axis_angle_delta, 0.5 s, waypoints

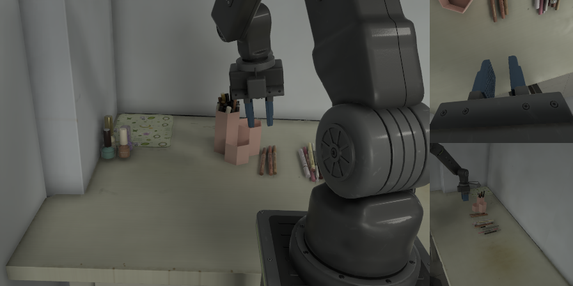R 417 58 147, 0 -17 -99, -9 -98 17, 24. Camera -385 164 492, 89 -2 -45, 0 -100 4

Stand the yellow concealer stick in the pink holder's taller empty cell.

position: 4.2 -11.4 -7.9; rotation: -0.89 -0.17 -0.43 3.1
